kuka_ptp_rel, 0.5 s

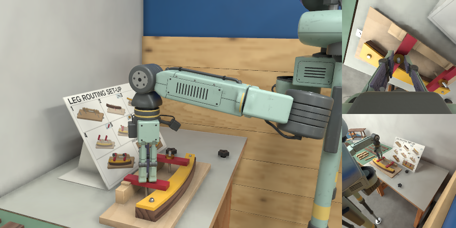R joints -108 100 81 99 -101 -97 -36, 498 429 91, 0 0 -100, 68 -73 0, 25. Torso joints 617. Base. Camera 58 1019 424, 52 -82 -23, -84 -54 2

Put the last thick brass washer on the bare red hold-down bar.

PTP_REL {A1 -0.02, A2 -0.12, A3 0.10, A4 0.09, A5 0.13, A6 0.09, A7 -0.03}
GRIP(39.4)
